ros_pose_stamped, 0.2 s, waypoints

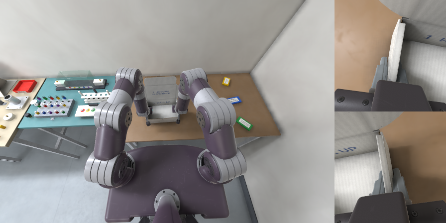R 491 -96 32, 50 2 -87, 4 -100 0, 14. L 482 134 25, 49 2 -87, 5 -100 0, 14. Base. Camera 5 -3 850, 50 -2 -87, -3 -100 0
right_pose: {position: {x: 0.4913, y: -0.0958, z: 0.0319}, orientation: {x: -0.966, y: -0.021, z: -0.258, w: 0.004}}
right_gripper: {position: 0.0138}
left_pose: {position: {x: 0.4821, y: 0.1341, z: 0.0249}, orientation: {x: -0.967, y: -0.026, z: -0.252, w: 0.006}}
left_gripper: {position: 0.0135}
base: {forward: 0.0000, left: 0.0000, turn_left: 0.000}

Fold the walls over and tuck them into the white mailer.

right_pose: {position: {x: 0.4905, y: -0.0958, z: 0.0157}, orientation: {x: -0.967, y: -0.017, z: -0.253, w: 0.004}}
right_gripper: {position: 0.0110}
left_pose: {position: {x: 0.4817, y: 0.1344, z: 0.0185}, orientation: {x: -0.965, y: -0.023, z: -0.261, w: 0.006}}
left_gripper: {position: 0.0097}
base: {forward: 0.0000, left: -0.0001, turn_left: 0.000}
